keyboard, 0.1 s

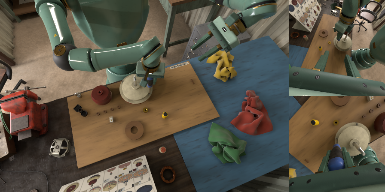R 27 585 313, 1 100 -1, -100 1 9, 29. L 207 441 360, -67 70 -23, -33 0 95, 45. Base. Camera 801, 0 93 38, 100 0 0

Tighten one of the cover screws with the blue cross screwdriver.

R> r1 e11 x10
